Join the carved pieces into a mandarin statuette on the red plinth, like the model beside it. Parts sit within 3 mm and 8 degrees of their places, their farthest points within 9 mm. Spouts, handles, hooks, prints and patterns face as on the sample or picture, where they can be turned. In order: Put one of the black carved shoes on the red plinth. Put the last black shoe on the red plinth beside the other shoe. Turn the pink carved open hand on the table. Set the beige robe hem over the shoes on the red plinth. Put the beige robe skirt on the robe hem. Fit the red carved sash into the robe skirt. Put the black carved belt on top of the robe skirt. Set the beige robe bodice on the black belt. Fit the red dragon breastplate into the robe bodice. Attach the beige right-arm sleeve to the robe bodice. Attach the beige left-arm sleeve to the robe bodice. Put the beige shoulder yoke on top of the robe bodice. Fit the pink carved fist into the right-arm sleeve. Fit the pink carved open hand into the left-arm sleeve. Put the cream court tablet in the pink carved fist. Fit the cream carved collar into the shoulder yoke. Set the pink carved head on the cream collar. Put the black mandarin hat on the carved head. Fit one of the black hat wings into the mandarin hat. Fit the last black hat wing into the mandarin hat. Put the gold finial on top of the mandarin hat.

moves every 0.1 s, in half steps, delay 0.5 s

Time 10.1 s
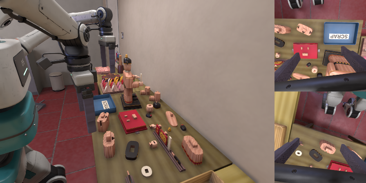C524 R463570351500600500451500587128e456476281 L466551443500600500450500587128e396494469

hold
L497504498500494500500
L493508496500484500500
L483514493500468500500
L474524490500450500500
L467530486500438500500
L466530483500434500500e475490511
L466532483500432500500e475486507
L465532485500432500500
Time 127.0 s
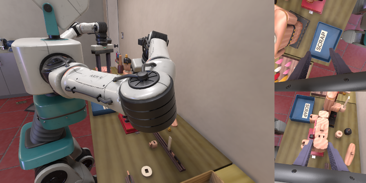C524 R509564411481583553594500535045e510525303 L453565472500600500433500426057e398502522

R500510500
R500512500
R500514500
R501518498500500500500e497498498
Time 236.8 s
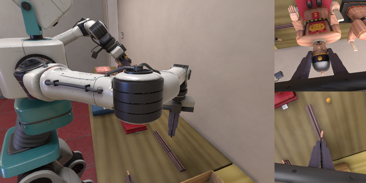C524 R542599373500600500598500478004e507523308 L503554427557579521465500594047e431498480

R474432577500570500500e504454566
R474434575502572501500e498452568
R474432575502572501500e494454570
R474432575500570500500e491458573
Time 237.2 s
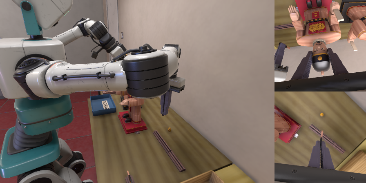C524 R536584390500600501573501431004e511517319 L503554427557579521465500594047e431498480

R471432575500570500500e483454573
R466434572500570500500
R459434569500570500500
R453434566500570500500
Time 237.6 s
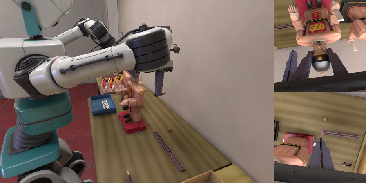C524 R530569406500600501527501404004e512507333 L503554427557579521465500594047e431498480

R447436562500568500500 L502512501
R440438558500566500500
R436448556502566501500
R432464555502566501500
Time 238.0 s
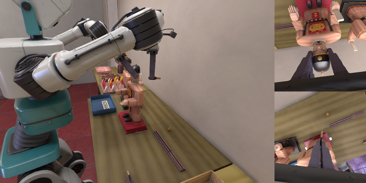C524 R523553422500600500475500403004e508497349 L503554427557579521465500594047e431498480

R442500545502556501500
R462546531500538500500
R482566515499520502500
R494556506501508503500
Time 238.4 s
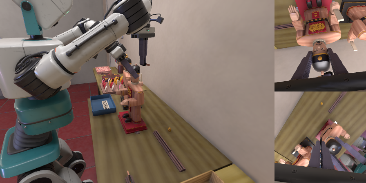C524 R511539436501600500430500428004e500488364 L503554427557579521465500594047e431498480

R502532501502502501500
R503514499
hold
hold
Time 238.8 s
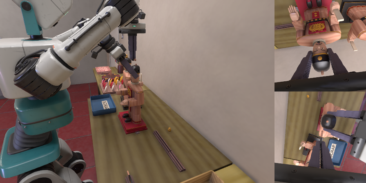C524 R499538446501600500408501461004e494485372 L503554427557579521465500594047e431498480

hold
hold
hold
R503502502
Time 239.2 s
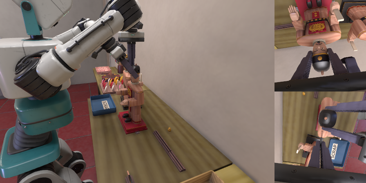C524 R498546446500600500406500465004e496487372 L503554427557579521465500594047e431498480

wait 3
R506500494
R509500489500502500500
R509500489
R505502491
R505502491499500502500
R505500491
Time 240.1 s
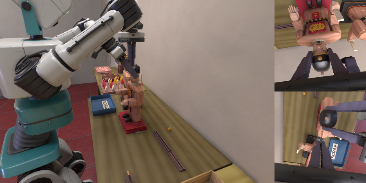C524 R498547447501600500406501465004e496487372 L503554427557579521465500594047e431498480

R507500488
R509502480
R512502475
R512502479
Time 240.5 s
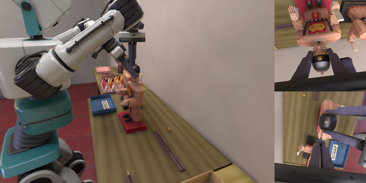C524 R499547444501600500406501465004e497487370 L503554427557579521465500594047e431498480

R507502492
R503502499
R502502501
R502502501
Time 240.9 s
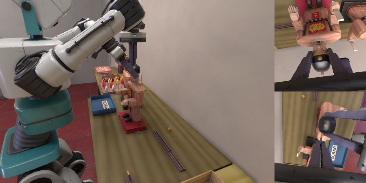C524 R500546442500600501406500465004e498487367 L503554427557579521466500594047e431498480

hold
hold
R503502499500500500517
hold
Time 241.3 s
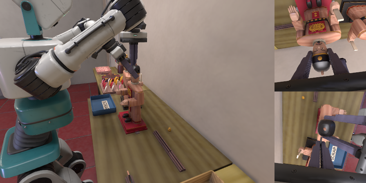C524 R500546440500600500406500465004e499487365 L503554427557579521466499594047e431498480

hold
hold
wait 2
R501492503
R501474503
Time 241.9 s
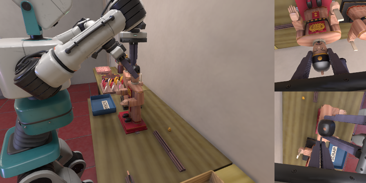C524 R500546440500600500406500465004e499487366 L503554427557579521466500594047e431498480

R500448500
R501420498e464460507
R502400497e450448511
R502392492500496500500e446450513
R502400476500486500500e458462501
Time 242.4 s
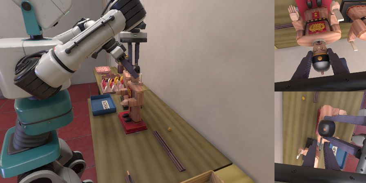C524 R501546440500600500406500466021e498487366 L503554427557579521466500594047e431498480

R506414453499476497500e477472480
R513448429498464499500e490474444
R516492410500454500500
R517530401500450500500
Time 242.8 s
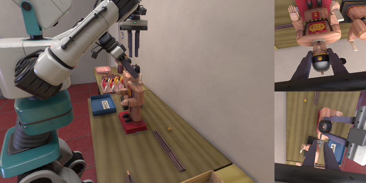C524 R501530440500600500406500465021e492479367 L503554427557579521465500594047e431498480

R518552404499450502500
R515562409497450501500
R513566413497448501500
R509570415499444502500
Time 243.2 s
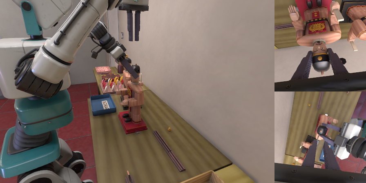C524 R502511430501600500414501449021e485472362 L503554427557579521465500594047e431498480

R507574419499442502500
R504580424498438499500
R501582429498434499500e510560423
R498586430497432501500
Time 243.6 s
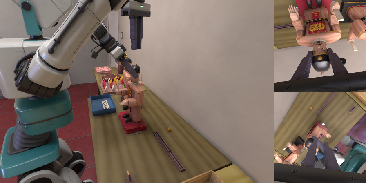C524 R505521409501600500439501421021e494477338 L503554427557579521465500594047e431498480

R497586432497432501500
R496588434499430502500
R496588434499430502500
R496588434497430501500
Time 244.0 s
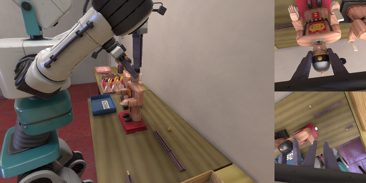C524 R506537391501600501479501402021e499490319 L503554427557579521466500594047e431498480

R496588434498430499500
R496588434500430500500
R496588434499430502500
R496588434497430501500
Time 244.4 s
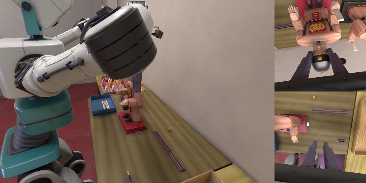C524 R505556376501600500531500405021e499505303 L503554427557579521466500594047e431498480

R496588434498428499500
R496588434500428500500
R495588435500430500500e420554459
R496584438498432499500e424548468
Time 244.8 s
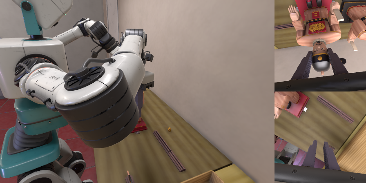C524 R504575362501600501575500433021e492522288 L503554427557579521466500594047e431498480

R497578441498436499500
R498564451498448499500
R498542467500466500500
R500522484500480500500
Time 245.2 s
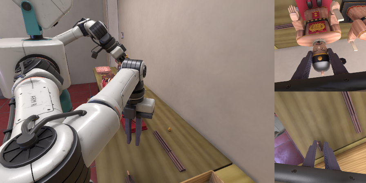C524 R503595347500600501598500481021e477536277 L503554427557579521465500594047e431498480

hold
hold
R502500501
hold
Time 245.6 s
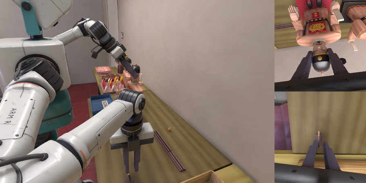C524 R502612334500600500597500526021e462544271 L503554427557579521465500594047e431498480

R502504501
R501512503501500498500
R501522503500498496500
R501532503500498496500
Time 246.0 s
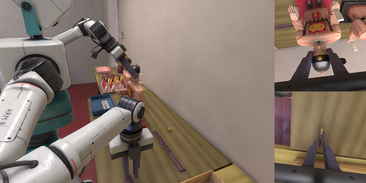C524 R501615332500600500594499535021e459544270 L503554427557579521465500594047e431498480

R502534501502500497500
R502526501e501490498
R500516500e506488501
hold
R500502500
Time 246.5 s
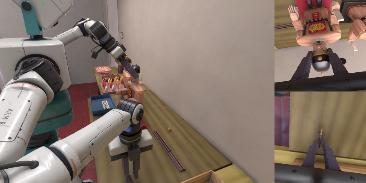C524 R501617332502600500594498535021e459543270 L503554427557579521465500594047e431498480

R500502500
hold
R500500500500500500479
hold
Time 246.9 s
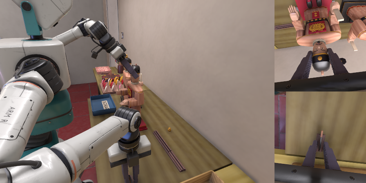C524 R501623333504600501594496535021e460541270 L503554427557579521465500594047e431498480

hold
hold
hold
hold
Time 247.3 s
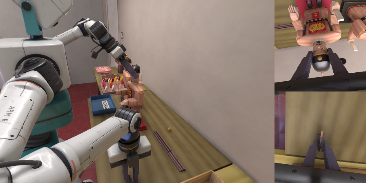C524 R501623333504600501594496535021e459541270 L503554427557579521465500594047e431498480

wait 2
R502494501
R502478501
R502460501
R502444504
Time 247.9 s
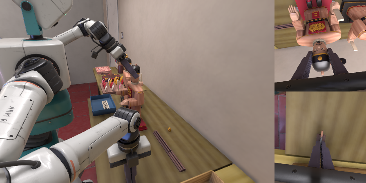C524 R501623333504600501594496535004e459541269 L503554427557579521465500594047e431498480

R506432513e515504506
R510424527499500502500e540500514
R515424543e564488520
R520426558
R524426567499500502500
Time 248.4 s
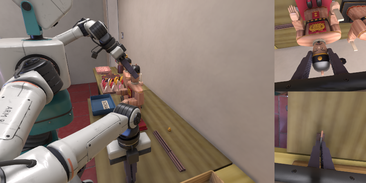C524 R501618333504600502594496535005e458541269 L503554427557579521465500594047e431498480

R525426569
R523428568
R523428568
R522428570501500503500
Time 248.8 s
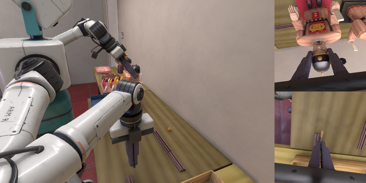C524 R503602338504600501594496535004e466541271 L503554427557579521465500594047e431498480

R522428570
R518430573e548438569
R515434578
R511438582500500500500
